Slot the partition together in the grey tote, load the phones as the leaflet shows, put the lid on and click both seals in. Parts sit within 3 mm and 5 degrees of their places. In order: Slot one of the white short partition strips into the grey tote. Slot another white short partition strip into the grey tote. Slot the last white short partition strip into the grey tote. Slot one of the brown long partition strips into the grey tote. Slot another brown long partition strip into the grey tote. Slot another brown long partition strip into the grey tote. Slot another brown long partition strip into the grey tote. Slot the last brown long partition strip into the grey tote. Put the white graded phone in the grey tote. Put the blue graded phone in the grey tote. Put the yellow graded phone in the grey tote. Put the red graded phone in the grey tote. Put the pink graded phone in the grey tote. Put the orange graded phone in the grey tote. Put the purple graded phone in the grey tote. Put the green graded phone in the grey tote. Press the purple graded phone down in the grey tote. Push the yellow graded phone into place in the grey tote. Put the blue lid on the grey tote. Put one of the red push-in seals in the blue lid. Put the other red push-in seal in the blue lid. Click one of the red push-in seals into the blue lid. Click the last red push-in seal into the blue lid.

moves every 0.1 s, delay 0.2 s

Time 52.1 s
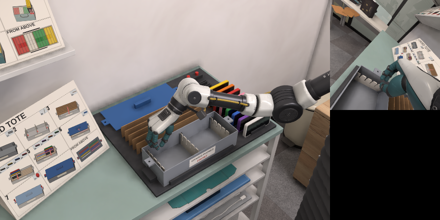C542 R492744483487599493414485452008t515536624i522557625m506560626r490540559l478540553e596706487

R516496550500521500500r500500502l501499503
R517497549500521500500r500500502
R517497549500520499500r500500502l500499503
R517497550500521499500r500500502
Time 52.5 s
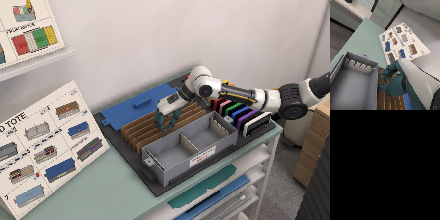C542 R498743502486599496404486477010t515535624i524559626m506559625r490540563l479539557e605712497

R517496550500521499500r500500502
R517496550500521499500l500501501
R517496550501521499500
R517496550501521499500
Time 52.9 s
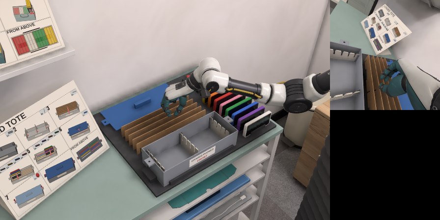C542 R503742519487599499401487501010t515535625i524559626m506559625r490540565l478538559e610713504

R517497549500521500500
R517496550500521500500
R517497550500521499500
R517496550501521499500
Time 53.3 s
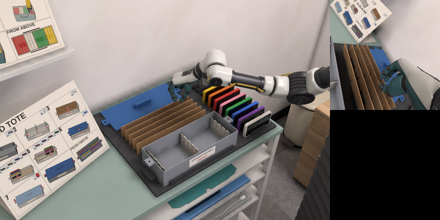C542 R509742539488599502405488529010t515535625i524559626m506559625r490540566l478539560e615711513

R517497549501521499500
R517496550501521499500
R517496550500521499500
R517496550500521499500
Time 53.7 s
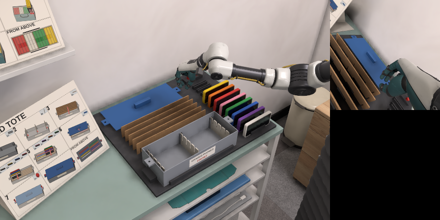C542 R516741559490599505417489554010t515535625i524559626m506559625r490540566l478539560e618708521

R516496547500520500500
R513496538501516500500
R510497527501512500500
R506497515
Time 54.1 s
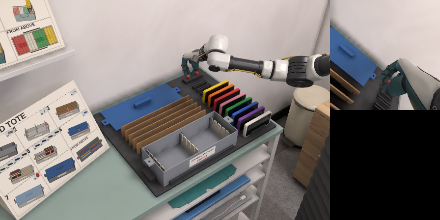C542 R522740578493599507434490574010t515535625i524559626m506559625r490540566l478539560e617704527

R503497505
R501497499500500500500
hold
hold
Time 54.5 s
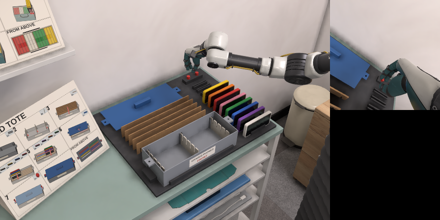C542 R523740584494599508440490579010t515535625i524559626m506559625r490540566l478539560e616701528

R501499499 B502502500
B509509499
B518519497
B527528496
B535536495
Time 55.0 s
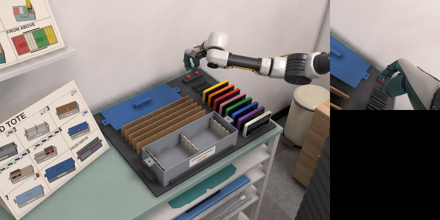C542 R523740583493599508440490579010t515535625i524559626m506559625r490540566l478539560e614701527

B541542495
B544546494
R501499501 B545547494
B543545493
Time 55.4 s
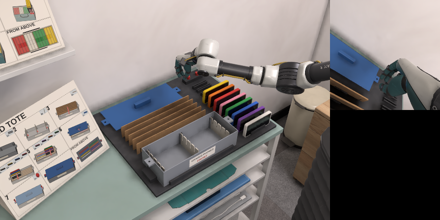C542 R512740569494599508441490580010t515535625i524559626m506559625r490540566l478539560e603702512

B538540494
B532533495
B525526497
B516516498
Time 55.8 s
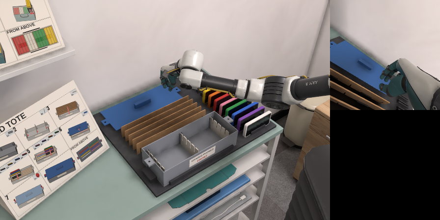C542 R496740550494599508443490581010t515535625i524559626m506559625r490540566l478539560e585701490

hold
hold
hold
hold
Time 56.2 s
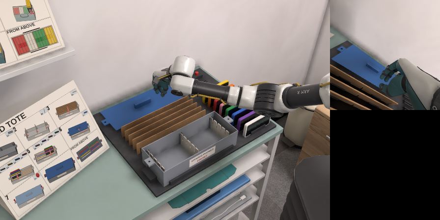C542 R491740545494599508443490582010t515535625i524559626m506559625r490540566l478539560e582701486

hold
hold
hold
hold
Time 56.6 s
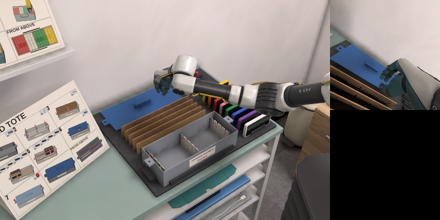C542 R492740546494599508443490582010t515535625i524559626m506559625r490540566l478539560e582701486

hold
hold
hold
R499507497
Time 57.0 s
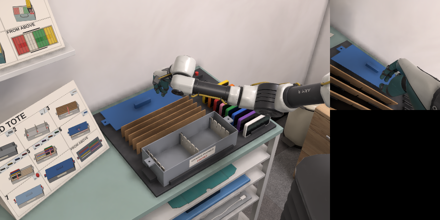C542 R492740545494599508443490582010t515535625i524559626m506559625r490540566l478539560e582701486

R498517496
R497529496
R497532498
R498528498
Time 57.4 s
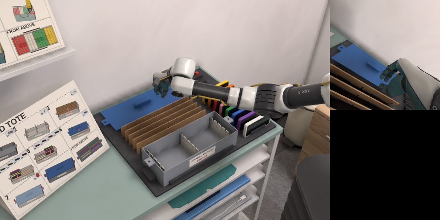C542 R491743545494600508443490582010t515535625i524559626m506559625r490540566l478539560e581702485

R500520498
R501510498
hold
hold
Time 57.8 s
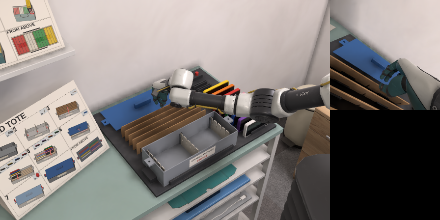C542 R490755545494600508443490582010t515535625i524559626m506559625r490540566l478539560e577703480

R501498499501499500500
R501498499
hold
R502501499
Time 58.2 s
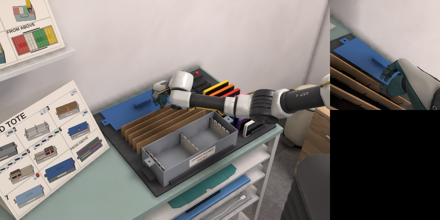C542 R490756545494599509443489581010t515535625i524559626m506559625r490540566l478539560e577704480

R503507499
R504512498
R503513498
R502510498
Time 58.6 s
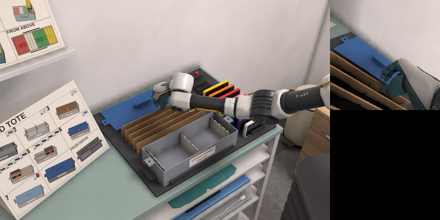C542 R490758545494599509442489581010t515535625i524559626m506559625r490540566l478539560e577704480

R501504499
hold
hold
hold
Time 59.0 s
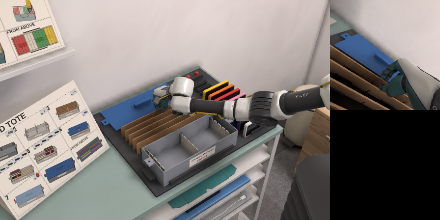C542 R491762544494599509442489581010t515535625i524559626m506559625r490540566l478539560e576704478

hold
hold
R501497499
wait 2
Rt500506500i500494500m500495500
hold
Ri500493500m500495500
Rt500504499
Rt502517493i498490496m500493496r500500499l501500499
Rt504533483i495483491m499486491r500500497l501500497
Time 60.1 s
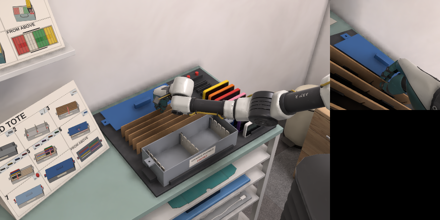C542 R491762544494599509442489581001t515538625i524554626m506555626r490540566l478539560e576704478

Rt507542473i494478487m498480487
Rr500500497
Rt507540475i495477488r500500497l501500498
Rl501501498
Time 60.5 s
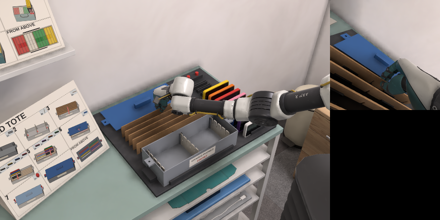C542 R491762544494599509442489581000t514542624i523553626m506553625r490540563l479539557e576704478

Rr500500497l500500498
Rl500500498
Rr500501497l500500498
hold
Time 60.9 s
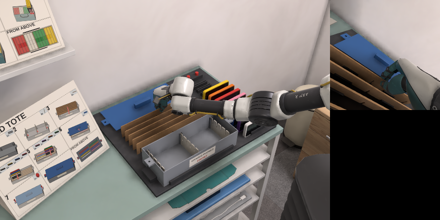C542 R491762544494599509442489581000t515542623i524553626m507553625r490540560l479540555e576704478

R502490499r500501498l500501498
R502477499
R501462499
R501452499r500501499l500501499
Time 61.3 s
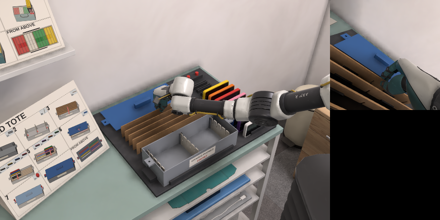C542 R491762544494599509442489581000t515542623i524553626m507553625r490541558l479540553e576704478

R504450494
R510453486
R519464472r499501499
R529479459
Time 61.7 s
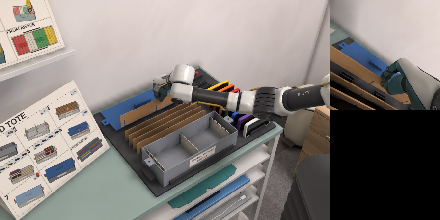C542 R491746544494599509443489581000t515542623i524553626m507553625r490542556l478541551e581703483

R535491451
R538497447
R537498447
R537499447
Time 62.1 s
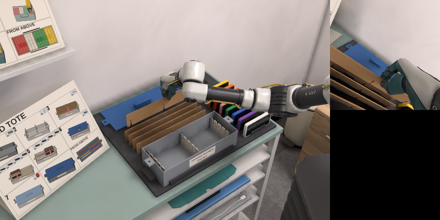C542 R500737531494599510443489581000t515542623i524553626m507553625r490542556l478542551e596706489

R536499447
R536499447
R536499447
R536499448
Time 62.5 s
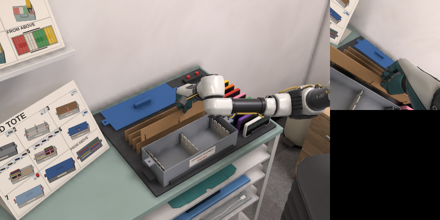C542 R514736511493599510443488581000t515542623i524553626m507553625r490542556l478542551e611709488

R530502455
R521509468
R511512482
hold
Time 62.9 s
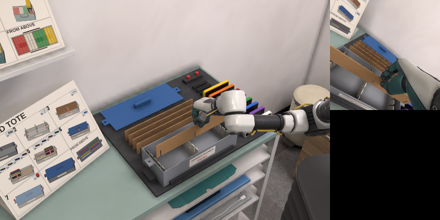C542 R528736493493599509443489581000t515542623i524553626m507553625r490542556l478542551e621718476

hold
hold
hold
hold
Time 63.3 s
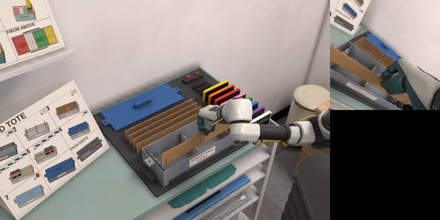C542 R531739488494599509443489581000t515542623i524553626m507553625r490542556l478542551e623722470

hold
R499499498
R498500497
hold
hold
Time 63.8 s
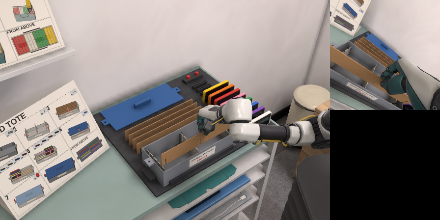C542 R531739488494599509443489581000t515542623i524553626m507553625r490542556l478542551e623722469

hold
R500499499501500500500
R501500499
R501501499502500501500
Rt507539476i494476487m498480487r500501500
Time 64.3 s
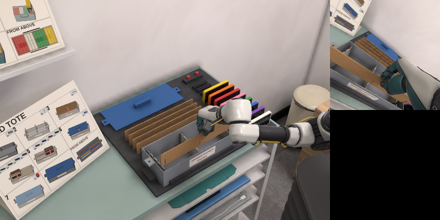C542 R530740488494599509443489581000t515542623i524553626m507553625r490542556l478542551e623722468

R501500498502501501500
R500500499502501501500
R500502499502501501500
R500503499502500501500
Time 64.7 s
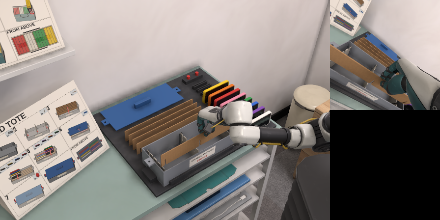C542 R531740488493599511443487581000t515542623i524553626m506553625r490543556l478542551e624723467

R501506498501500501500
R500509498
R500510499
R500509499
